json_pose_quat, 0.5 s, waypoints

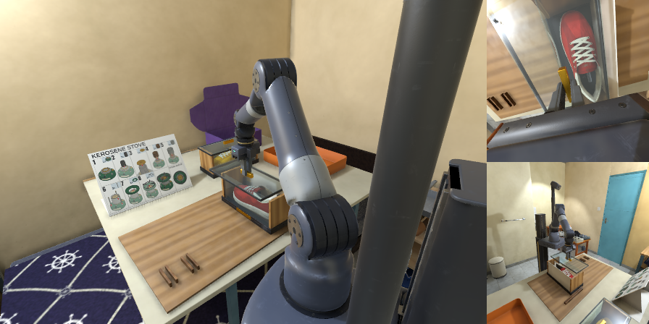R 484 -354 997, 0 0 -100, -29 -96 0, 13. Base. Camera -65 440 1480, 53 -74 -41, -83 -56 -4
{"arm": {"position": [0.484, -0.354, 0.997], "rotation": [0.000, 0.989, -0.146, 0.001], "gripper": 0.013}, "base": [0.000, 0.000, 0.000]}

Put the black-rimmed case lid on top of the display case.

{"arm": {"position": [0.471, -0.404, 0.980], "rotation": [0.001, 0.989, -0.146, 0.001], "gripper": 0.000}}
